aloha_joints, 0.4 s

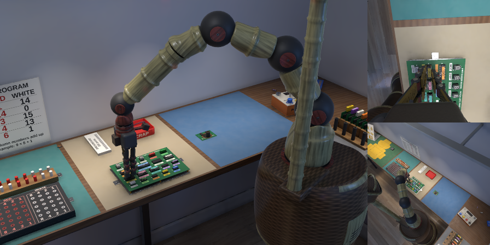R joints -40 30 29 76 0 45 -35, 534 417 58, 0 0 -100, 96 -26 0, 13. Torso joints 248. Base. Camera -520 1213 990, 60 -63 -49, -73 -69 -1
[-0.690, 0.528, 0.503, 1.326, 0.004, 0.781, -0.616, 0.10, 0.248, 0.000, 0.000, 0.000]

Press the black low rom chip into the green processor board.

[-0.694, 0.538, 0.508, 1.323, -0.014, 0.769, -0.590, 0.00, 0.248, 0.000, 0.000, 0.000]
